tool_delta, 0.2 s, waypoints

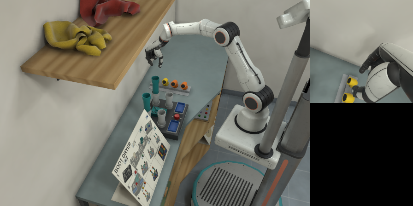R -15 1050 1545, 13 99 -4, -84 14 52, 25, tips 22 35 176, 22 100 178, 9 62 105, -14 57 93, -31 56 84. Base. Camera 1283, -1 67 74, 100 2 0

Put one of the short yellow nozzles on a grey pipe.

R468525533505499489504t499497500i499501500m500500501r500500501l500500500 B500500500
